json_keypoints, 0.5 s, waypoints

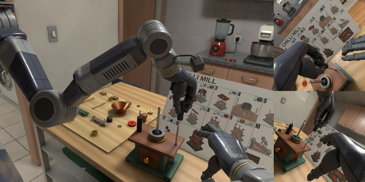R 580 -141 1034, 5 66 -75, 26 72 64, 96, tips 15 -12 123, 21 106 124, 4 106 125, -13 107 122, -28 104 102. L 573 -31 1114, 1 0 -100, -94 -34 0, 9, tips 15 -33 124, 24 -56 125, 6 -57 125, -10 -43 56, -22 -42 51. Base. Camera 269 -473 1392, 31 86 -40, 94 -33 3
{"right": {"points": [574.0, -219.6, 1124.2, 565.2, -182.8, 996.4, 595.1, -99.2, 1071.1], "thumb": [14.9, -12.0, 123.1], "index": [21.1, 105.7, 124.2], "middle": [3.9, 106.3, 125.3], "ring": [-12.5, 106.7, 121.6], "little": [-28.1, 104.4, 102.2]}, "left": {"points": [572.3, -30.6, 1234.3, 559.3, -36.1, 1114.3, 586.5, -26.2, 1114.4], "thumb": [15.3, -32.9, 124.3], "index": [24.1, -56.2, 125.0], "middle": [5.9, -57.5, 125.0], "ring": [-10.1, -42.5, 56.1], "little": [-22.0, -42.0, 50.6]}, "base": [0.0, 0.0, 0.000]}

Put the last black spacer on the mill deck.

{"right": {"points": [574.1, -219.4, 1124.3, 565.3, -182.7, 996.5, 595.2, -99.0, 1071.0]}, "left": {"points": [570.4, -31.7, 1225.8, 562.3, -34.9, 1105.7, 581.1, -28.0, 1105.9], "thumb": [16.2, -42.2, 121.5], "index": [23.1, -52.0, 123.5], "middle": [5.8, -52.4, 122.9], "ring": [-10.6, -42.0, 56.7], "little": [-21.5, -41.7, 50.8]}}
